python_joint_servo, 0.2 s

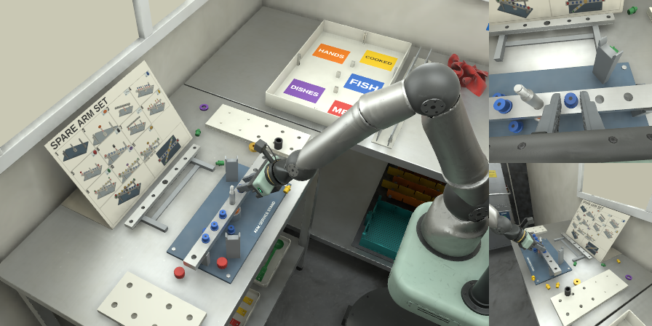R joints -34 25 -16 124 40 -14 -21, 582 141 93, 70 0 -71, 0 -100 0, 25. Torso joints 483. Camera 180 891 1089, 32 -60 -73, -88 -48 0
arm.servo_j([-0.589, 0.431, -0.276, 2.170, 0.701, -0.237, -0.364])
arm.gripper.move(0.025)
torso.move(0.483)

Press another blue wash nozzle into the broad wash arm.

arm.servo_j([-0.606, 0.361, -0.263, 2.229, 0.684, -0.261, -0.363])
